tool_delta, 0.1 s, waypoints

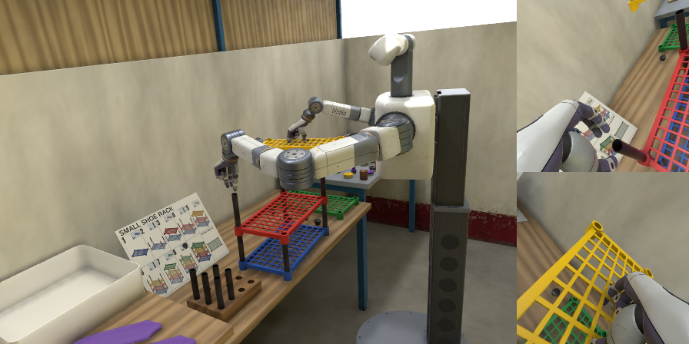R 146 497 1982, 0 100 -1, -95 0 31, 33, tips 15 11 124, 15 75 125, 6 45 63, -10 43 56, -22 42 51. L -147 489 1421, -1 100 2, 45 2 -89, 34, tips 15 -22 124, 23 -71 125, 6 -72 125, -9 -40 65, -21 -39 59. Base. Camera 848, -3 30 95, 100 10 0

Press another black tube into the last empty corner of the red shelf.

R501500499500499500485t501517498i502485497m500500500r500500500l501499500 L455544489498500474500t500500500i501499500m500500500r500500500l500500500 B500500500
